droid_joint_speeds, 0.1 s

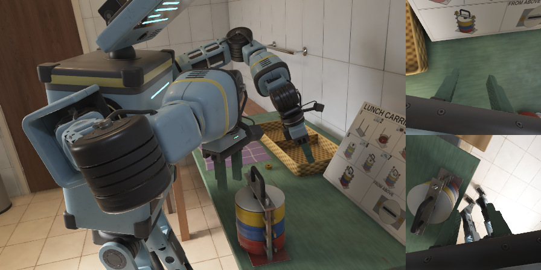R joints 114 56 -93 134 105 -92 -72, 297 -217 1125, -1 -1 -100, -50 -86 1, 45. L joints 117 25 -125 101 81 -55 79, 512 134 1013, 36 0 -93, 0 -100 -1, 48. Torso joints 518. Base. Camera 379 -845 1482, -19 91 -36, 98 16 -11

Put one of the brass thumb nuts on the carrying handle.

[0.00, -0.03, 0.00, -0.01, 0.01, 0.00, 0.03, 0.59, 0.00, 0.02, -0.01, 0.01, 0.00, 0.01, -0.01, 0.57, 0.000, 0.000, 0.012, 0.01]
